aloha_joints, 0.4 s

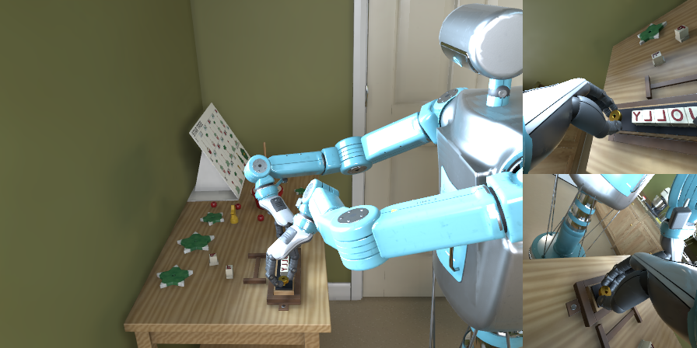R joints 62 23 -46 58 85 -102 -100, 508 -191 53, 0 -1 -100, -58 82 0, 18, tips 15 28 124, 24 61 125, 6 62 126. L joints 79 -4 -96 76 40 -99 118, 507 -29 55, 0 -1 -100, -81 -58 0, 18, tips 15 -29 124, 23 -63 125, 7 -62 125. Torso joints 299. Base. Camera 434 915 729, 11 -92 -38, -99 -9 -7
[1.376, -0.068, -1.668, 1.331, 0.699, -1.730, 2.055, 0.19, 0.015, -0.029, 0.124, 0.023, -0.063, 0.125, 0.007, -0.062, 0.125, 1.091, 0.410, -0.797, 1.005, 1.476, -1.785, -1.745, 0.19, 0.015, 0.028, 0.124, 0.024, 0.061, 0.125, 0.006, 0.062, 0.126, 0.299, 0.000, 0.000, 0.000]

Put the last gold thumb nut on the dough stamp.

[1.370, 0.003, -1.674, 1.436, 0.642, -1.644, 1.920, 0.03, 0.017, -0.042, 0.121, 0.022, -0.054, 0.123, 0.007, -0.058, 0.124, 1.025, 0.460, -0.745, 1.116, 1.475, -1.692, -1.560, 0.03, 0.016, 0.037, 0.122, 0.023, 0.056, 0.124, 0.007, 0.058, 0.124, 0.299, 0.000, 0.000, 0.000]
